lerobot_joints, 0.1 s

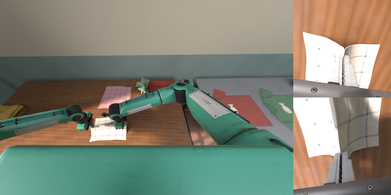R joints 67 -7 -108 89 67 -75 11, 377 171 849, 0 0 -100, 100 3 0, 2. L joints 45 76 -86 120 58 -62 -36, 370 390 846, 0 0 -100, 100 3 0, 2. Torso joints 758. Base. Head 0 54. Camera 127 3 1539, 58 0 -81, 0 -100 0
{"right_j1.pos": 67.3, "right_j2.pos": -6.8, "right_j3.pos": -108.3, "right_j4.pos": 88.9, "right_j5.pos": 66.6, "right_j6.pos": -75.1, "right_j7.pos": 10.5, "right_grip.pos": 2, "left_j1.pos": 45.0, "left_j2.pos": 75.9, "left_j3.pos": -86.0, "left_j4.pos": 120.3, "left_j5.pos": 57.8, "left_j6.pos": -62.3, "left_j7.pos": -36.2, "left_grip.pos": 2, "t1.pos": 757.9, "forward.pos": 0.0, "left.pos": 0.0, "turn_left.pos": 0.0, "pan.pos": 0.0, "tilt.pos": 54.3}

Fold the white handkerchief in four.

{"right_j1.pos": 69.8, "right_j2.pos": -6.1, "right_j3.pos": -106.0, "right_j4.pos": 92.2, "right_j5.pos": 68.9, "right_j6.pos": -77.8, "right_j7.pos": 11.6, "right_grip.pos": 2, "left_j1.pos": 47.1, "left_j2.pos": 78.1, "left_j3.pos": -84.1, "left_j4.pos": 123.7, "left_j5.pos": 60.8, "left_j6.pos": -65.5, "left_j7.pos": -36.7, "left_grip.pos": 0, "t1.pos": 758.1, "forward.pos": 0.0, "left.pos": 0.0, "turn_left.pos": 0.0, "pan.pos": 0.0, "tilt.pos": 54.4}
